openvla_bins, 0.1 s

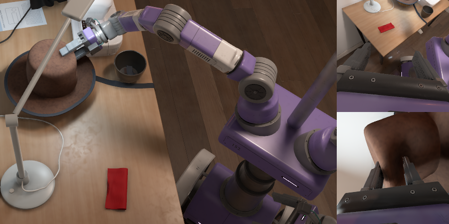R -359 -200 1747, -85 52 -2, 19 35 92, 45. L 257 260 1279, -72 -14 67, 60 -62 51, 94. Camera 2318, 16 -53 -83

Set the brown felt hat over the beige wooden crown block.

128 128 128 128 128 128 114 128 128 128 128 128 128 255
